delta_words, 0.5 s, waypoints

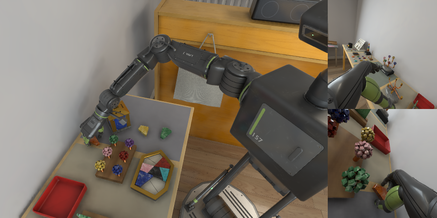R -290 740 513, -17 98 13, -63 -1 -77, 26, tips 15 18 125, 15 75 125, 6 44 75, -10 40 66, -21 39 60. L 79 410 0, -77 55 32, 51 24 83, 96, tips 15 12 123, 21 -106 124, 4 -106 125, -13 -107 122, -28 -104 102. Base. Camera 755, 2 72 70, 100 -3 0

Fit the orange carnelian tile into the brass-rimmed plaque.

R left 2 up 4 away 1 ccw 1 close 11t500508500i500494500m500500500r500500500l500500500 L away 1 B500500500
